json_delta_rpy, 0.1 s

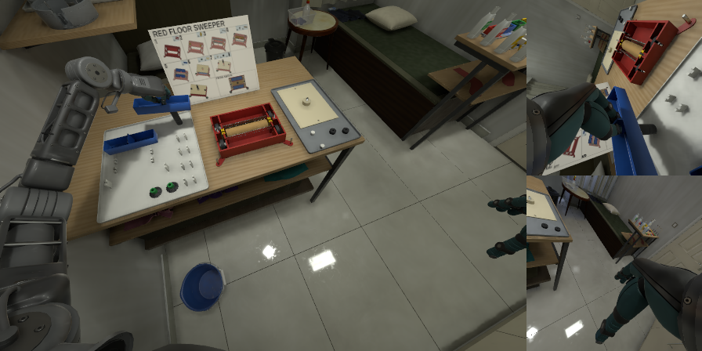R 450 -410 1077, -1 0 -100, 96 -29 -1, 96, tips 15 -12 123, 21 106 124, 4 106 125, -13 107 122. L 639 564 997, 41 33 -85, -62 78 1, 0, tips 15 -36 124, 23 -50 125, 7 -52 124, -10 -43 56. Base. Head 19 61. Camera 222 21 1444, 45 15 -88, 32 -95 0

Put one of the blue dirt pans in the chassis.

{"left": {"position": {"x": 10.5, "y": -22.2, "z": -1.1}}}
